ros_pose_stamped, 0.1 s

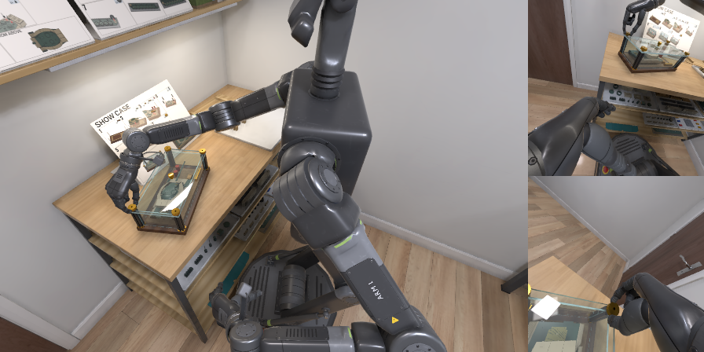R 548 74 128, 3 3 -100, 31 95 4, 10, tips 11 29 125, 20 63 126, 6 45 69, -10 42 62, -21 41 56. L 154 259 54, -21 -73 -66, -97 9 21, 96, tips 15 12 123, 21 -106 124, 4 -106 125, -13 -107 122, -28 -104 102. Base. Camera 43 551 804, 10 -71 -70, -99 -15 1
right_pose: {position: {x: 0.5479, y: 0.0738, z: 0.1282}, orientation: {x: 0.159, y: 0.987, z: 0.020, w: 0.012}}
right_gripper: {position: 0.0096}
right_thumb: {thumb_x: 0.0106, thumb_y: 0.0292, thumb_z: 0.1250}
right_index: {index_x: 0.0199, index_y: 0.0631, index_z: 0.1255}
right_middle: {middle_x: 0.0064, middle_y: 0.0446, middle_z: 0.0695}
right_ring: {ring_x: -0.0103, ring_y: 0.0418, ring_z: 0.0617}
right_little: {little_x: -0.0214, little_y: 0.0409, little_z: 0.0563}
left_pose: {position: {x: 0.1538, y: 0.2594, z: 0.0539}, orientation: {x: 0.644, y: -0.643, z: 0.200, w: 0.364}}
left_gripper: {position: 0.0960}
left_thumb: {thumb_x: 0.0151, thumb_y: 0.0120, thumb_z: 0.1231}
left_index: {index_x: 0.0211, index_y: -0.1057, index_z: 0.1242}
left_middle: {middle_x: 0.0040, middle_y: -0.1062, middle_z: 0.1253}
left_ring: {ring_x: -0.0125, ring_y: -0.1069, ring_z: 0.1215}
left_little: {little_x: -0.0281, little_y: -0.1044, little_z: 0.1022}
base: {forward: 0.0000, left: 0.0000, turn_left: 0.000}

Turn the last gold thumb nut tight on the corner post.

right_pose: {position: {x: 0.5475, y: 0.0738, z: 0.1285}, orientation: {x: 0.159, y: 0.987, z: 0.020, w: 0.012}}
right_gripper: {position: 0.0004}
right_thumb: {thumb_x: 0.0202, thumb_y: 0.0463, thumb_z: 0.1195}
right_index: {index_x: 0.0184, index_y: 0.0484, index_z: 0.1204}
right_middle: {middle_x: 0.0064, middle_y: 0.0445, middle_z: 0.0695}
right_ring: {ring_x: -0.0103, ring_y: 0.0418, ring_z: 0.0616}
right_little: {little_x: -0.0217, little_y: 0.0410, little_z: 0.0556}
left_pose: {position: {x: 0.1537, y: 0.2594, z: 0.0539}, orientation: {x: 0.644, y: -0.643, z: 0.200, w: 0.363}}
base: {forward: 0.0000, left: 0.0001, turn_left: 0.000}
